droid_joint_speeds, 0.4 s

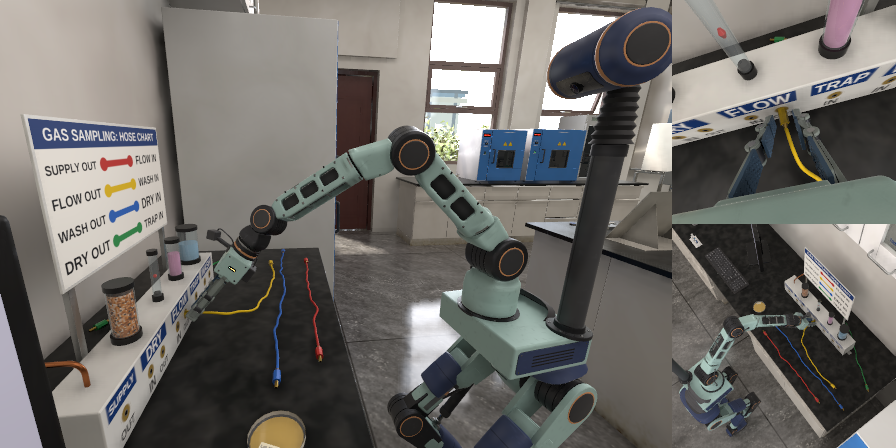R joints 0 40 -18 86 38 19 -34, 756 -138 60, 63 -9 -77, -14 -99 1, 32. Torso joints 213. Base. Camera 619 618 456, -26 -93 -25, -96 26 2

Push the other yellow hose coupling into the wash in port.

[-0.24, -0.25, -0.39, 0.13, -0.06, 0.18, 0.22, 0.77, 0.000, 0.000, 0.000, 0.000]
